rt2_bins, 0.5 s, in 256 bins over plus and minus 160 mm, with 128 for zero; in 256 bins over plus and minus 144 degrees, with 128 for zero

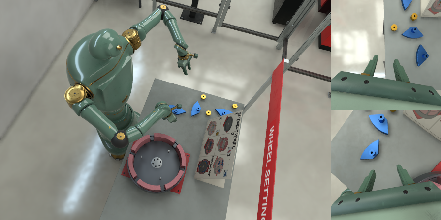R 478 56 984, 16 36 -92, 91 -40 0, 60. L 398 392 1033, 38 1 -92, 2 -100 0, 44. Base. Camera 687 -527 2307, -18 41 -90, 85 52 6

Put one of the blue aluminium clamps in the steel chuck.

0 112 188 94 129 128 136 116 128 128 128 128 128 128 154 128 128 128
